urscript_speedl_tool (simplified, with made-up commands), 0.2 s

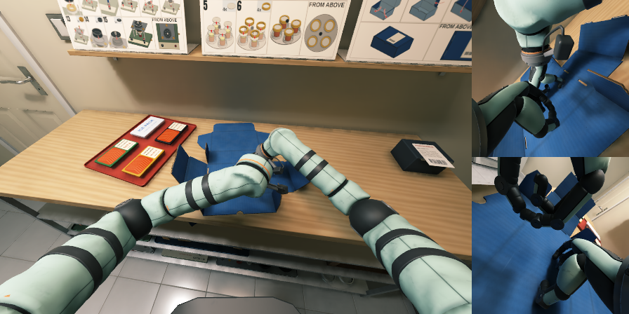R 41 511 402, -1 100 1, -98 -1 18, 28, tips 10 11 91, 13 67 91, 5 36 62. L 41 456 316, 0 100 0, 2 0 -100, 0, tips 14 -33 91, 16 -43 92, 5 -37 62. Base. Head 0 39. Camera 512, 0 72 70, 100 0 0

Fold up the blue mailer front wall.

right: speedl(in_tool([0.000, 0.000, 0.000, 0.00, 0.00, 0.00]), a=5)
right: rq_move(156)
right: set_thumb([0.000, 0.000, 0.000])
right: set_index([0.000, 0.000, 0.000])
right: set_middle([0.000, 0.000, 0.000])
left: speedl(in_tool([-0.020, 0.009, -0.074, 0.09, -0.17, 0.63]), a=5)
left: rq_move(222)
left: set_thumb([-0.001, 0.052, 0.006])
left: set_index([-0.008, -0.067, 0.004])
left: set_middle([0.000, 0.000, 0.000])
set_base([0.000, 0.000, 0.00])
set_head([0.00, 0.00])
